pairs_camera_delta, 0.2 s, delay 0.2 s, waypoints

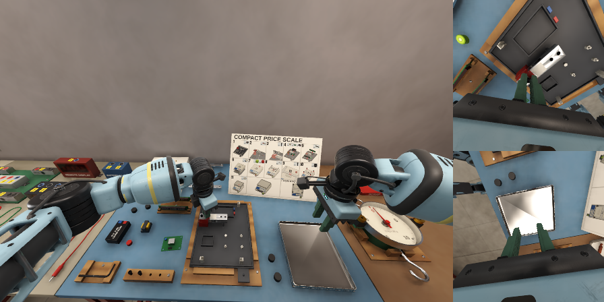R 276 205 447, -1 83 55, 2 -55 83, 33. L -77 238 586, 0 84 54, 53 46 -71, 8. Base. Camera 601, 0 -84 -55

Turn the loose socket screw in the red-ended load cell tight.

R: position x=+0 y=-1 z=+0 rotation rx=-0.2 ry=+0.0 rz=+0.5 grip=-1 | L: position x=+1 y=+3 z=-2 rotation rx=+0.1 ry=+31.4 rz=+20.3 grip=-3 | base forward=+0 left=+0 turn_left=+0.0
